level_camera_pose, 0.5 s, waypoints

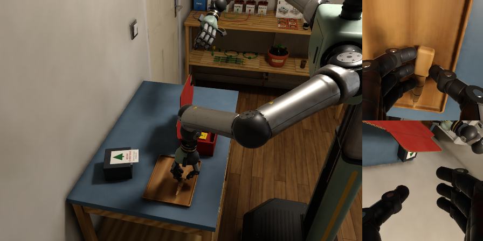R 75 578 1313, -41 55 -73, 45 -58 -68, 35, tips 0 -27 145, 23 26 146, 0 26 146, -23 26 146. L 2 931 857, -10 99 1, 97 10 -24, 18, tips 0 17 144, 23 -16 146, 0 -18 146, -23 -14 145. Base. Camera 977, -1 61 79, 100 1 0
R519644578459555427545442432035t500500500i500500500m500500500r500500500 L501733464490599501597510476018t500500500i500500500m500500500r500500500 B500500500

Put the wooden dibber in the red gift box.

R518651580459552425513422439036t500499500 L509716487488599501596512476000t500490498i500507499m500507498r500503500
